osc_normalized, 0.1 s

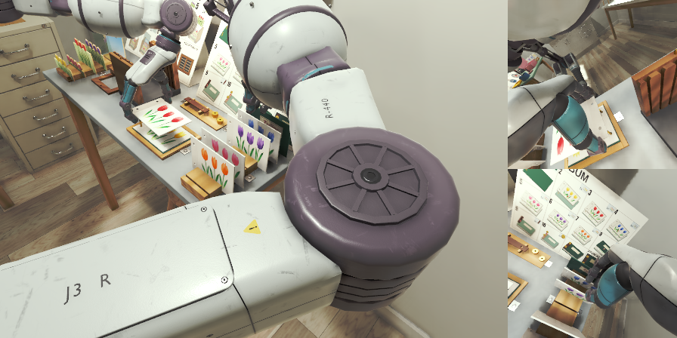R 791 36 174, -25 -3 -97, 96 13 -25, 13, tips 21 41 153, 34 75 155, 9 75 154. L 639 316 74, 1 0 -100, 99 14 1, 99, tips 22 0 153, 30 -120 155, 6 -120 154. Base. Camera 369 -446 578, 48 54 -69, 78 -62 6

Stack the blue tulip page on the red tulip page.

[0.049, -0.056, -0.016, 0.019, -0.103, 0.000, 0.78, 0.000, 0.000, 0.000, 0.000, 0.000, 0.000, 0.000, 0.000, 0.000, 0.000, 0.001, -0.023, -0.005, 0.007, 0.000, -0.42, 0.000, 0.000, 0.000, 0.000, 0.000, 0.000, 0.000, 0.000, 0.000, 0.000, 0.000, 0.000]
